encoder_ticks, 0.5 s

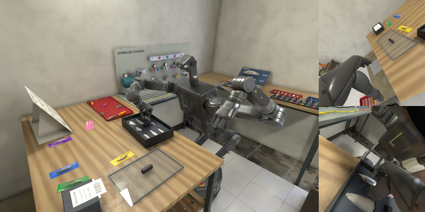R joints 117 17 -95 80 134 -110 -117, 453 -67 50, 0 0 -100, -100 -9 0, 20, tips 15 23 124, 15 72 125, 6 45 63, -10 43 56, -22 42 51. L joints 80 105 -22 110 100 -94 22, 351 491 217, 0 0 -100, -98 -17 0, 96, tips 15 12 123, 21 -106 124, 4 -106 125, -13 -107 122, -28 -104 102. Torso joints 129. Base. Camera 911 929 625, -45 -79 -41, -87 49 0
3376,2246,973,2955,3568,793,714,20,15,23,124,15,72,125,6,45,63,-10,43,56,-22,42,51,2957,3248,1803,3303,3182,979,2295,96,15,12,123,21,-106,124,4,-106,125,-13,-107,122,-28,-104,102,129,0,0,2048

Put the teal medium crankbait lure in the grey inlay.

3407,2278,993,2945,3593,750,728,22,15,22,124,15,72,125,6,43,71,-10,41,61,-21,40,56,2956,3247,1806,3304,3182,977,2296,96,15,12,123,21,-106,124,4,-106,125,-13,-107,122,-28,-104,102,128,0,0,2048
